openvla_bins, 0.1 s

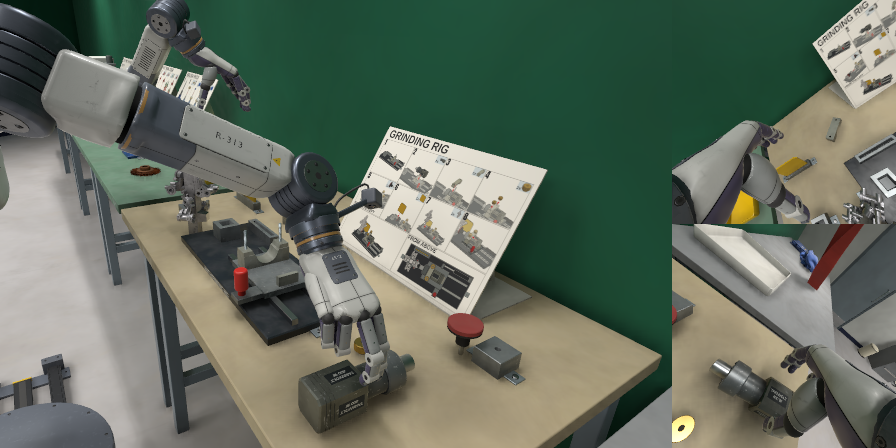R 19 165 592, -4 92 38, 54 34 -77, 75, tips 15 1 124, 24 92 126, 6 92 125, -10 40 66, -21 39 60. L -268 -277 1093, -4 92 38, -83 19 -53, 96, tips 15 12 123, 21 -106 124, 4 -106 125, -13 -107 122, -28 -104 102. Base. Camera 466, 4 -92 -38

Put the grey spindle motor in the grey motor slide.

128 128 128 128 128 128 201 128 128 128 128 128 128 128 128 128 128 128 128 128 128 128 128 128 128 128 128 128 255 128 128 128 128 128 128 128 128 128 128 128 128 128 128 128 128 128 128
